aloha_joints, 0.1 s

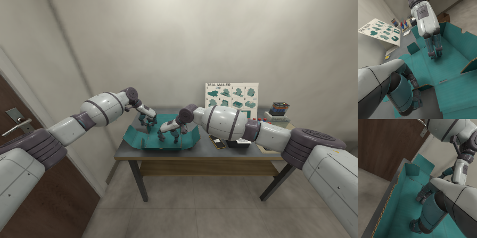R joints 103 29 -82 89 81 -50 -20, 785 62 24, 11 -1 -99, 26 96 2, 60, tips 20 18 153, 29 99 154, 6 98 154. L joints 102 33 -67 60 93 -74 -60, 909 213 43, 4 14 -99, -18 97 13, 0, tips 24 -43 134, 27 -67 136, 8 -54 93. Torso joints 391. Base. Head 0 34. Camera 235 0 560, 83 0 -56, 0 -100 0
[1.773, 0.569, -1.162, 1.043, 1.621, -1.292, -1.050, 0.00, 0.024, -0.043, 0.134, 0.027, -0.067, 0.136, 0.008, -0.054, 0.093, 1.796, 0.510, -1.440, 1.554, 1.417, -0.879, -0.349, 0.50, 0.020, 0.018, 0.153, 0.029, 0.099, 0.154, 0.006, 0.098, 0.154, 0.391, 0.000, 0.000, 0.000, -0.001, 0.601]

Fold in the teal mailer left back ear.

[1.769, 0.577, -1.160, 1.056, 1.617, -1.281, -1.054, 0.00, 0.025, -0.048, 0.130, 0.029, -0.059, 0.131, 0.008, -0.054, 0.089, 1.769, 0.515, -1.434, 1.543, 1.427, -0.844, -0.383, 0.49, 0.023, 0.019, 0.154, 0.030, 0.099, 0.154, 0.006, 0.098, 0.154, 0.390, 0.000, 0.000, 0.000, -0.004, 0.601]
